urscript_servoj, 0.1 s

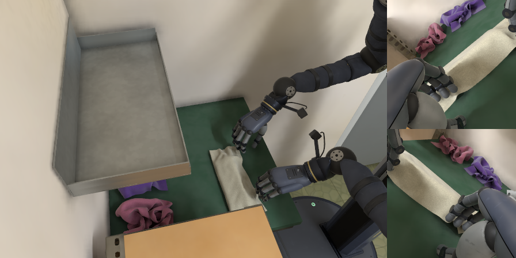R joints -28 12 4 112 39 -39 -24, 374 -220 33, 19 19 -96, 95 22 23, 36, tips 15 21 124, 21 72 125, 4 72 125, -13 73 122, -28 75 109. L joints 29 16 -94 98 -25 -74 91, 379 -61 31, 25 -9 -96, -95 19 -26, 35, tips 15 -22 124, 21 -72 125, 4 -72 125, -12 -73 122, -28 -75 110. Torso joints 916. Camera 713 286 818, -18 -62 -76, -96 28 -1
servoj([-0.4908, 0.2116, 0.0727, 1.9624, 0.6821, -0.6749, -0.4260]) # right
rq_move(160) # right
set_thumb([0.015, 0.021, 0.124]) # right
set_index([0.021, 0.072, 0.125]) # right
set_middle([0.004, 0.072, 0.125]) # right
set_ring([-0.013, 0.073, 0.122]) # right
set_little([-0.028, 0.075, 0.109]) # right
servoj([0.5074, 0.2731, -1.6420, 1.7190, -0.4333, -1.2999, 1.5881]) # left
rq_move(161) # left
set_thumb([0.015, -0.022, 0.124]) # left
set_index([0.021, -0.072, 0.125]) # left
set_middle([0.004, -0.072, 0.125]) # left
set_ring([-0.012, -0.073, 0.122]) # left
set_little([-0.028, -0.075, 0.110]) # left
set_torso([0.916])

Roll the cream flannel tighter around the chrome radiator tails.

servoj([-0.4984, 0.2194, 0.0732, 2.0053, 0.6439, -0.7347, -0.3487]) # right
rq_move(145) # right
set_thumb([0.015, 0.019, 0.124]) # right
set_index([0.021, 0.075, 0.125]) # right
set_middle([0.004, 0.075, 0.125]) # right
set_ring([-0.013, 0.076, 0.122]) # right
set_little([-0.028, 0.078, 0.109]) # right
servoj([0.5174, 0.3016, -1.6323, 1.7751, -0.3792, -1.2931, 1.5648]) # left
rq_move(144) # left
set_thumb([0.015, -0.018, 0.124]) # left
set_index([0.021, -0.075, 0.125]) # left
set_middle([0.004, -0.075, 0.125]) # left
set_ring([-0.012, -0.076, 0.122]) # left
set_little([-0.027, -0.077, 0.109]) # left
